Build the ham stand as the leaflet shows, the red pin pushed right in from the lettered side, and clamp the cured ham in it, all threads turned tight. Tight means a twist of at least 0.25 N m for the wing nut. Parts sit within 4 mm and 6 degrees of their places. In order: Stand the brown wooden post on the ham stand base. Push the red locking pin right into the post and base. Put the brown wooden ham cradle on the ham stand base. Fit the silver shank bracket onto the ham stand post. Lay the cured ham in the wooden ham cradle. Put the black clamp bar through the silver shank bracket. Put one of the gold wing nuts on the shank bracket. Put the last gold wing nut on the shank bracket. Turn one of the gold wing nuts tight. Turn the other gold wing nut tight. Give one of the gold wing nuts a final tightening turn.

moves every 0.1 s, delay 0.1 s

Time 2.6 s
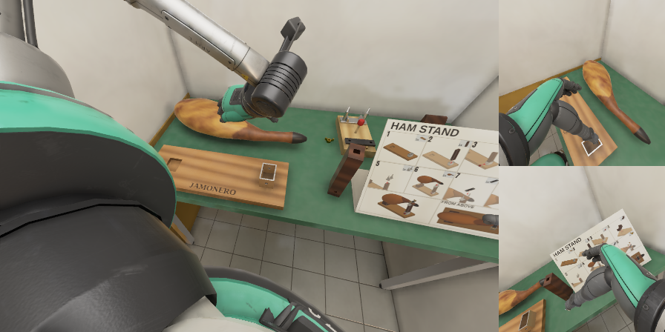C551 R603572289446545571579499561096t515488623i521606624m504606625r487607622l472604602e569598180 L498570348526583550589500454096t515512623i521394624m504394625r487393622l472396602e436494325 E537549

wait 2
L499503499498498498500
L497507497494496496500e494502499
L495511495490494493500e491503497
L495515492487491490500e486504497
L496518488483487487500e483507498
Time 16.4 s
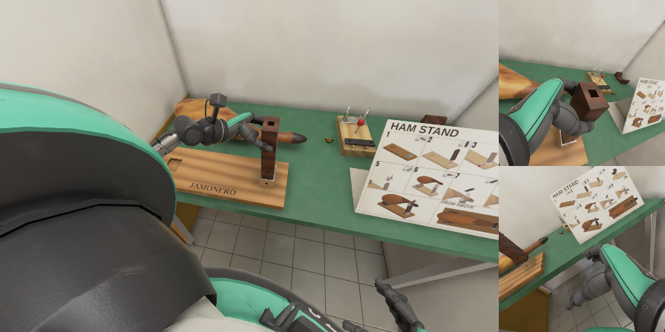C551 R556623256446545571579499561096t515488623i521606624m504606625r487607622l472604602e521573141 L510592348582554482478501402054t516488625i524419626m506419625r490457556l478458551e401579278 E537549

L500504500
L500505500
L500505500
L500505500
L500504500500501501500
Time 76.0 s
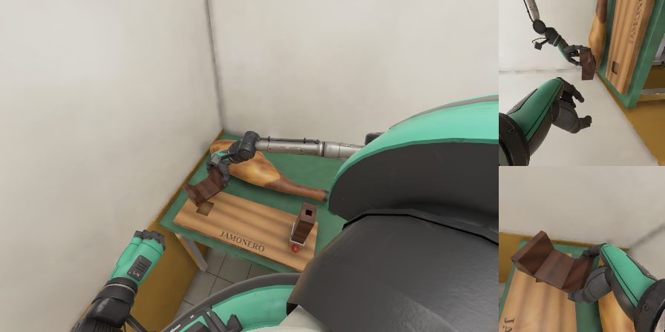C548 R469638361484597483427500569074t516504625i524592626m506592625r490543556l478542551e569570322 L431627296447560560437519424020t515477624i515429625m507456574r490460566l478461559e417589170 E464548

R484510500500480502500
R485511500500481501500
R486516500500483501500
R488521500500485501500
R492525499500490501500
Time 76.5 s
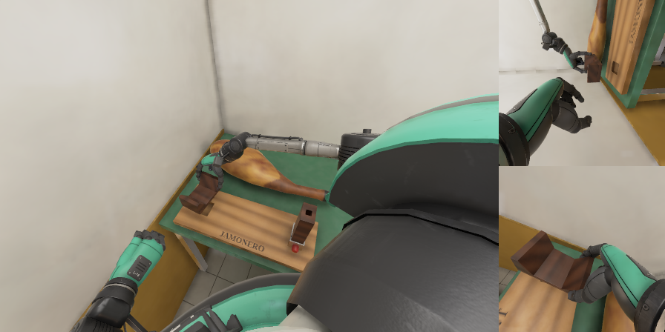C548 R462645361489597477409500541074t516504625i524592626m506592625r490543556l478542551e556574323 L431627296447560560437519424020t515477624i515429625m507456574r490460566l478461559e417589170 E464548

R496525499500494501500e482509497
R499523499
R500516500
R500509499
R500502500
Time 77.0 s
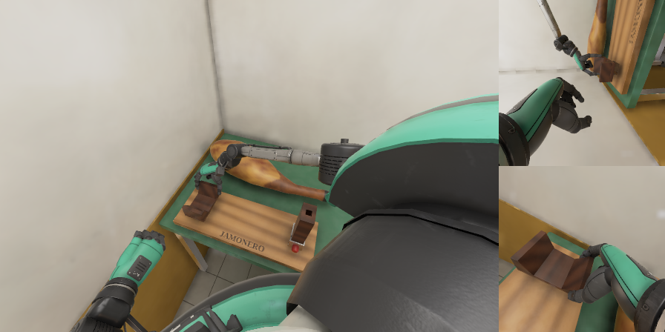C548 R460657361490597476406499534074t516503625i524592626m506592625r490543556l478542551e550578321 L431627296447560560437520424020t515477624i515429625m507456574r490460566l478461559e417589170 E464548

hold
hold
R500500500
R500502501501500499500
R500504501
R500505501501500500500
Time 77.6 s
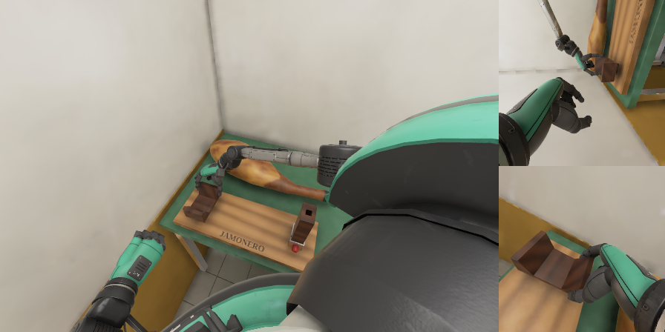C548 R460658362491597478406499534074t516503625i524592626m506592625r490543556l478542551e549578321 L431627296447560560437520424020t515477624i515429625m507456574r490460566l478461559e417589170 E464548

R500505501501500500500
R500505501
R500505500
R500505500
R500505500t502541494
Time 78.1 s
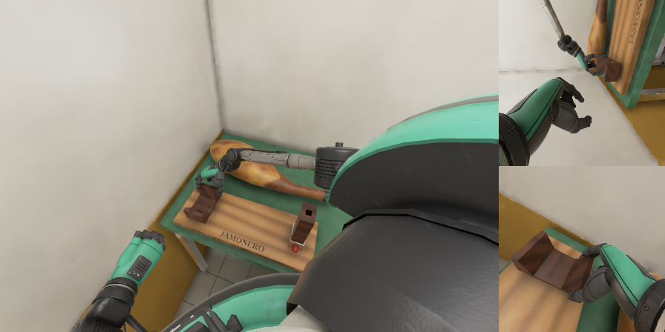C548 R460661362491597479406499534074t516503625i524592626m506592625r490543556l478542551e547579320 L431627296447560560437520424020t515477624i515429625m507456574r490460566l478461559e417589170 E464548

R500504500
R500505499
R500506498
R500506498
R499505498
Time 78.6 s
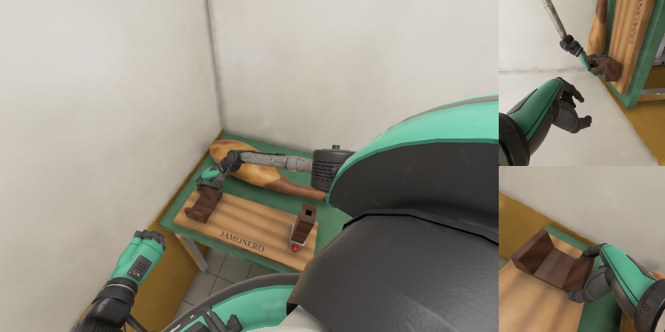C548 R460663363491597479406499534074t515504625i523592626m505592625r490543556l478542551e546580320 L431627296447560560437519424020t515477624i515429625m507456574r490460566l478461559e416589170 E464548

R499504497
R500504497
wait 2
R500504498
R500504500
R501504501
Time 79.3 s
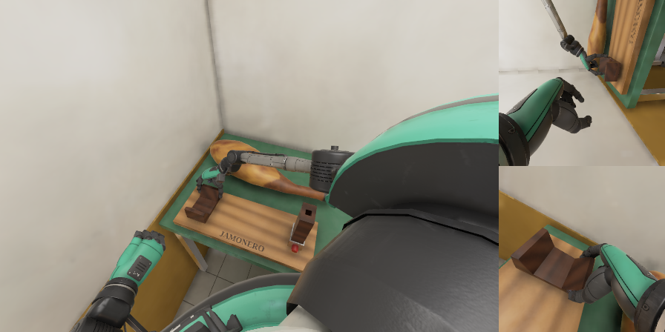C548 R460663363491597479406499534074t515503625i524592626m506592625r490543556l478542551e545581320 L431627296447560560437520424020t515477624i515429625m507456574r490460566l478461559e416589170 E464548

R501503502
hold
hold
R500500501
hold
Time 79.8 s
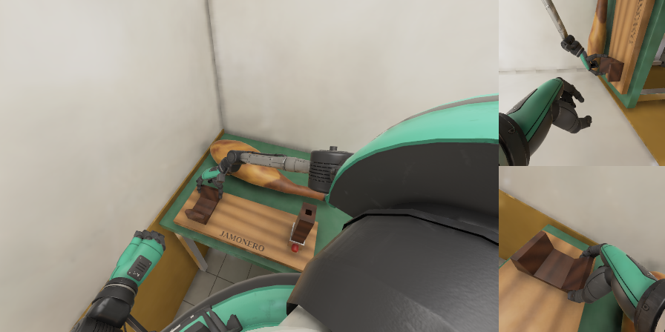C548 R460664363491597479406499534074t516503625i524592626m506592625r490543556l478542551e545581320 L431627296447560560437520424020t515477624i515429625m507456574r490460566l478461559e416589170 E464548

hold
hold
R500499500
hold
hold
hold
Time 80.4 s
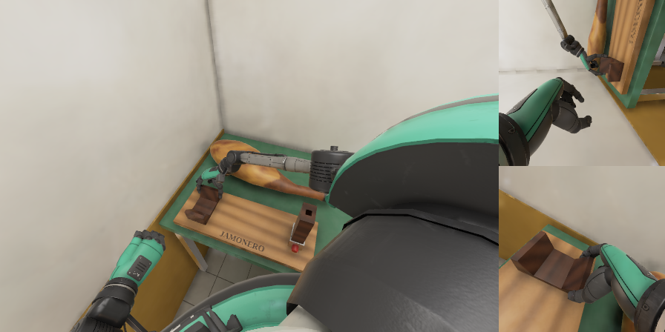C548 R460664363491597479406499534074t516503625i524592626m506592625r490543556l478542551e545581320 L431627296447560560437520424020t515477624i515429625m507456574r490460566l478461559e417589170 E464548

R500499500
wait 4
R500500500t501523499i499489500m500488499
Rt500502500i500499500m500499500
Rt500499500i500501500m500501500
Rt500499500i500502500m500501500
Rt500499500i500502500m500502500
Rt500498500i500502500m500502500
Rt500491500i500504501m500508500r500499502l500499501
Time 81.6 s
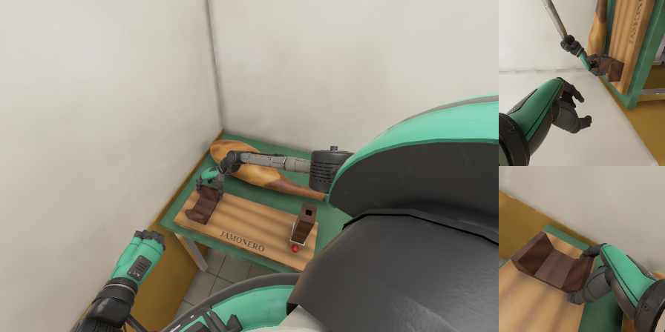C548 R460664363491597479406499534080t516500624i524596625m506595625r490543556l478542551e545581320 L431627296447560560437520424020t515477624i515429625m507456574r490460566l478461559e417589170 E464548

Rt500487499i500508500m500511500r500498506l501498505
Rr500499505l500499504
Ri500506498r500499503l501498504
Ri500503499r500500502l501498503
Rr500500502l501499503
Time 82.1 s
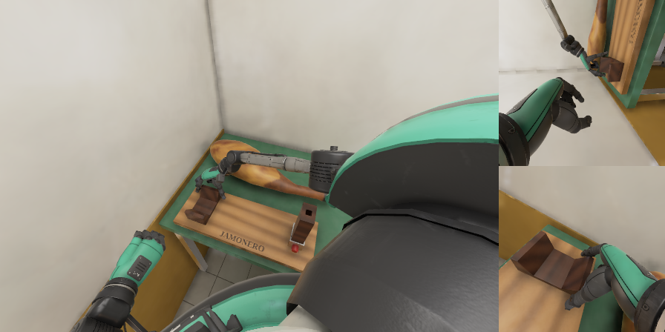C548 R460664363491597479406499534096t516487623i524605624m506606625r490541562l479539556e545581320 L431627296447560560437520424020t515477624i515429625m507456574r490460566l478461559e417589170 E464548

Rt499500500r500500502
Rr500500502l500500502
Rr500500502
Rr500500502l500500501
hold
Rr500499501
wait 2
R502494503 L500500503
R503487506501500500500 L500500506
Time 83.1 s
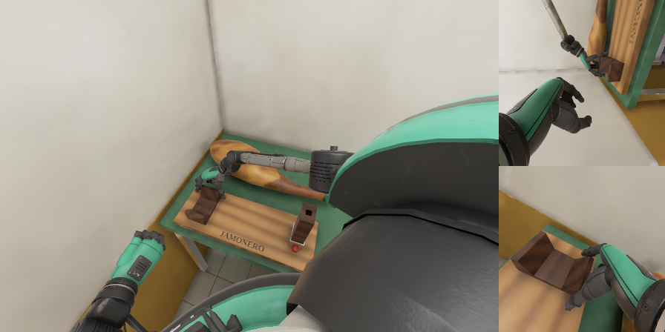C548 R460663363491597479406499534096t515487623i524606624m506606625r490540566l478539559e545580320 L431627297447560560437520424020t515477624i515429625m507456574r490460566l478461559e417589170 E464548

R503477507 L501499508
R502470506 L502499508
R503464508500502500500 L502500509
R503462509500504501500 L501500511
R504465510499508504500 L502499514
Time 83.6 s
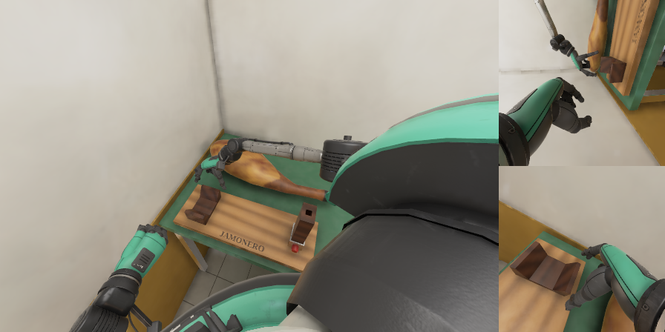C548 R461648367490598480407498537096t515487623i524606624m506606625r490540566l478539559e553574323 L431627301447560560438520424020t515477624i515429625m507456574r490460566l478461559e417591175 E464548

R504469511499513506500 L503499516
R506476511499516506500 L503500518
R505480511500517507500 L503500519
R505483511500517507500e518492499 L503500518
R504483511499517507500e516492499 L503499517
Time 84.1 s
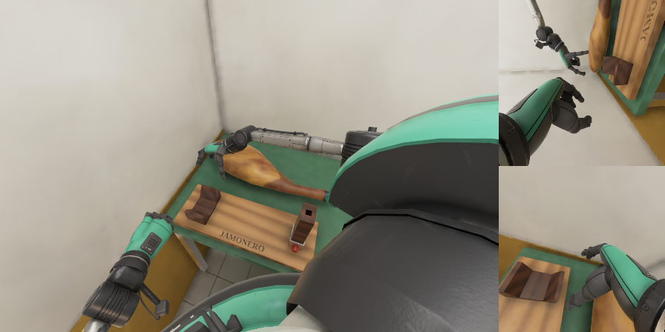C548 R463635373474595485421488560096t515487623i524606624m506606625r490540566l478539559e564570324 L433627310447560559438519424020t515477624i515429625m507456574r490460566l478460559e417595184 E464548

R504483510499517507500 L503499516
R504483510499518508500 L502499516
R504483509499518508500 L502499516
R505483509499517507500 L503500515
R504483510500517507500 L502500513
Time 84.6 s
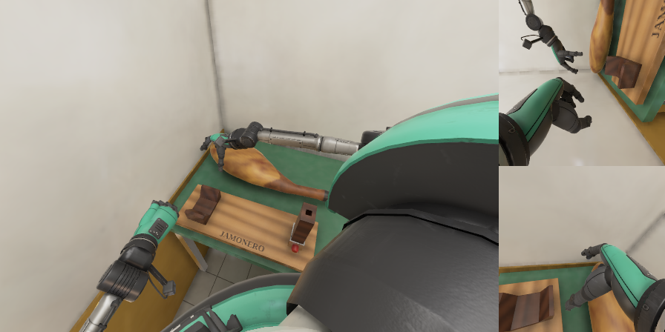C548 R465626378458591494445480581096t515487623i524606624m506606625r490540566l478539559e570570321 L434627319447560560438520424020t515477624i515429625m507456574r490460566l478460559e418597192 E464548

R504483510500517507500 L501500510
R503485508500516507500 L500499508
R503487508500514505500 L501499506
R502491506500510504500 L501499506
R502494504500506503500 L501500506
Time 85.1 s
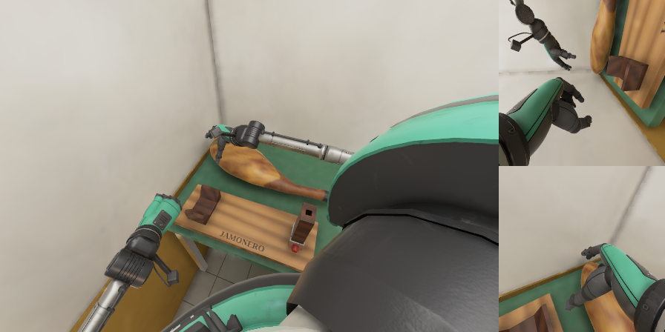C548 R466618383449586506469476592096t515487623i524606624m506606625r490540566l478539559e572576315 L435627323447560560438520424020t515477624i515429625m507456574r490460566l478461559e419597197 E464548

R501498502500503501500 L501500504
R500498501
hold
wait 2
L500500500
B500500497
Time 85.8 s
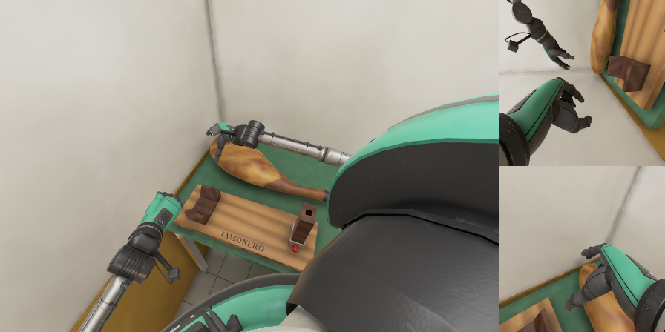C548 R466617383448585507472475593096t515487623i524606624m506606625r490540566l478539559e572577315 L435627324447560560438520424020t515477624i515429625m507456574r490460566l478460559e419598198 E464548

B500500489
B501499478
B501499466
B501499454
B501499444
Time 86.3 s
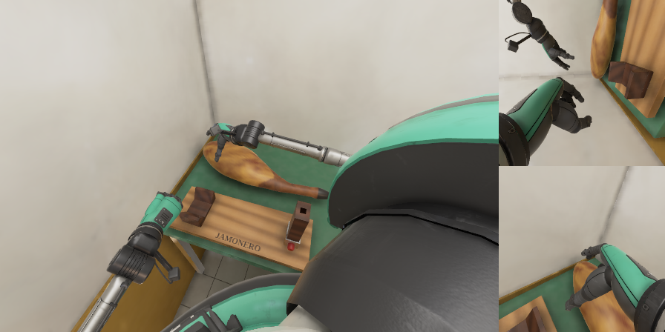C548 R466618383448585507472475593096t515487623i524606624m506606625r490540566l478539559e573577313 L435627324447560560437520424020t515477624i515429625m507456574r490460566l478461559e419597199 E464548

B501498435
B501498428
B501498423
B501499419
B501499418
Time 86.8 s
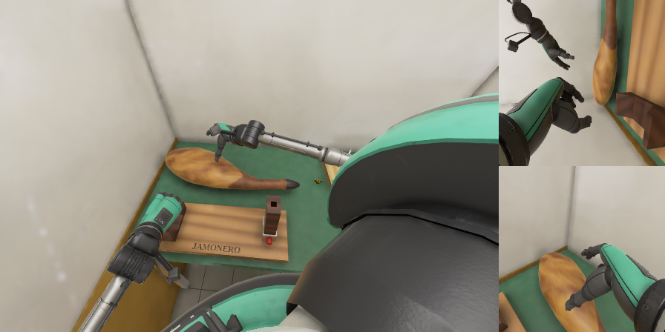C548 R466617383448585507472475593096t515487623i524606624m506606625r490540566l478539559e574577312 L435627324447560560438520424020t515477624i515429625m507456574r490460566l478461559e418598200 E464548

B502498419
B502498422
B501498426
B501498432
B501498441
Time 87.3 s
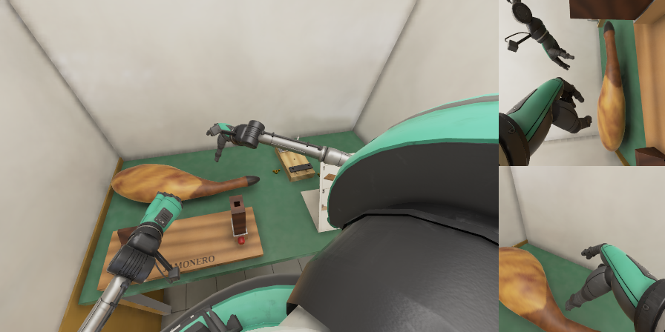C548 R466618383448585507472475593096t515487623i524606624m506606625r490540566l478539559e574577313 L435627324447560560438520424020t515477624i515429625m507456574r490460566l478461559e419598199 E464548

B501499451
B500500462
B500500473
B500500486
hold
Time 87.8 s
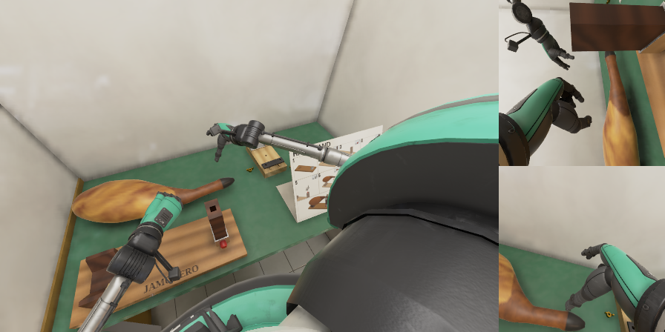C548 R466617383448585507472475593096t515487623i524606624m506606625r490540566l478539559e572577315 L435627324447560560438520424020t515477624i515429625m507456574r490460566l478460559e419598198 E464548

R500500500
hold
hold
R500500500 L500500500
R500504500e498509496 L500504500e502505500
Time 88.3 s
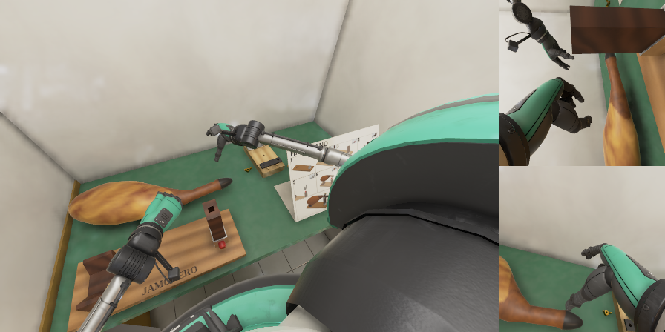C548 R466618383448585507472475593096t515487623i524606624m506606625r490540566l478539559e572577315 L435627324447560560438520424020t515477624i515429625m507456574r490460566l478460559e419598198 E464548

R500511500e497521493 L500511500e503513499
R500521499e496531491 L500520499e503521499
R500526500e495535491 L500525500e504525499
R500527500e495534492 L500526500e504525499
R500523500e497530494 L500523500e503524499
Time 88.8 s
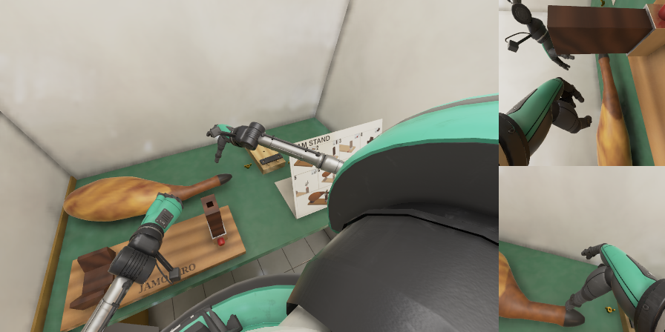C548 R467620383448585507472475593096t515487623i524606624m506606625r490540566l478539559e570582310 L435629324447560560438520424020t515477624i515429625m507456574r490460566l478460559e422599196 E464548

R500521500e498528496 L500521500e501523500
R500521500500500500500e497528496 L500521500e501523500
R500521500e497528496 L500521500e501523500
R500520500e497528496 L500521500e501523500
R500519500e497528496 L500519500e500523500
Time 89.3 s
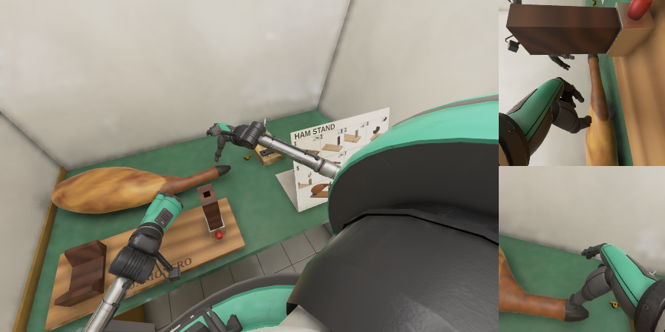C549 R468619381448585507472476593096t515487623i524606624m506606625r490540566l478539559e569585306 L436629322447560560438520424020t515477624i515429625m507456574r490460566l478461559e424599195 E464548

R500520500e497529495 L500519500e501523500
R500519500e496529495 L500518500e501523500
R500514500e497528496 L500513500e499522500
R500505500e497520496 L500506500e499514501
Re497509497
